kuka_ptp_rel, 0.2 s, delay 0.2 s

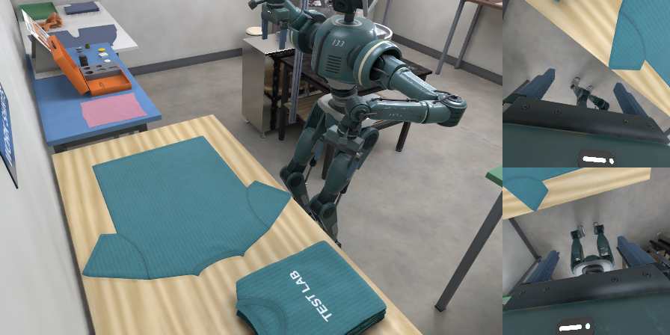R joints 137 21 -97 94 -45 97 -106, 350 -41 1278, 0 0 -100, 0 -100 0, 110. L joints 13 87 -9 114 89 -84 49, 389 416 1020, 17 -8 -98, 39 -91 14, 110. Torso joints 443. Base. Camera 1114 1113 1751, -40 -68 -61, -87 50 2

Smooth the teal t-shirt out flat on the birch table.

R: PTP_REL {A1 0.05, A2 -0.04, A3 0.03, A4 -0.09, A5 0.04, A6 0.07, A7 -0.01}
L: PTP_REL {A1 4.44, A2 -7.02, A3 -7.60, A4 1.81, A5 -11.14, A6 0.78, A7 0.37}
